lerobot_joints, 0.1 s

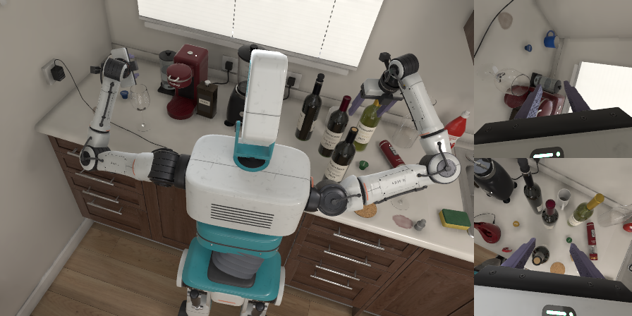R joints 139 68 -97 100 -72 107 26, 423 -363 339, 33 6 -94, 17 -99 0, 90. L joints 29 61 19 113 53 -90 -59, 526 513 297, 84 15 -52, 45 33 83, 58. Torso joints 390. Base. Camera -598 -1 1114, 67 4 -74, 15 -98 8
{"right_j1.pos": 139.4, "right_j2.pos": 67.8, "right_j3.pos": -96.7, "right_j4.pos": 100.1, "right_j5.pos": -72.0, "right_j6.pos": 106.8, "right_j7.pos": 25.7, "right_grip.pos": 70, "left_j1.pos": 29.1, "left_j2.pos": 60.7, "left_j3.pos": 19.3, "left_j4.pos": 112.8, "left_j5.pos": 53.5, "left_j6.pos": -89.9, "left_j7.pos": -59.4, "left_grip.pos": 45, "t1.pos": 390.3, "forward.pos": 0.0, "left.pos": 0.0, "turn_left.pos": 0.0}

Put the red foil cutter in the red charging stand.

{"right_j1.pos": 139.4, "right_j2.pos": 67.8, "right_j3.pos": -96.7, "right_j4.pos": 100.1, "right_j5.pos": -72.0, "right_j6.pos": 106.8, "right_j7.pos": 25.7, "right_grip.pos": 70, "left_j1.pos": 35.3, "left_j2.pos": 61.8, "left_j3.pos": 14.1, "left_j4.pos": 114.7, "left_j5.pos": 62.0, "left_j6.pos": -95.3, "left_j7.pos": -55.9, "left_grip.pos": 45, "t1.pos": 390.3, "forward.pos": -0.1, "left.pos": -0.1, "turn_left.pos": 0.0}
